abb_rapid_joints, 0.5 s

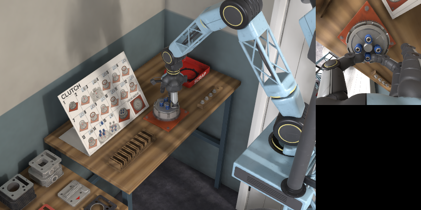R joints -14 27 -16 117 11 36 35, 635 13 81, 2 -1 -100, 73 -68 2, 16, tips 0 -22 158, 30 98 176, 0 17 160, -30 107 171. Torso joints 487. Base. Camera -359 1367 1486, 48 -60 -65, -78 -63 1
MoveAbsJ [-14.4,27.5,-15.6,117.0,11.0,35.9,34.8], vmax, fine, tool0;
g_MoveTo 15.7;
Set_thumb [0.0,-21.7,157.8];
Set_index [30.3,97.9,175.6];
Set_middle [0.0,17.2,160.4];
Set_ring [-30.3,106.9,171.0];
Set_torso [486.8];
Set_base [0.0,0.0,0.0];

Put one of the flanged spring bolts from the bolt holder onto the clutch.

MoveAbsJ [-15.8,24.9,-17.9,116.7,10.6,39.0,39.5], vmax, fine, tool0;
g_MoveTo 26.0;
Set_thumb [0.0,-25.4,158.7];
Set_index [30.3,115.0,165.1];
Set_middle [0.0,23.5,160.1];
Set_ring [-30.3,116.5,163.6];
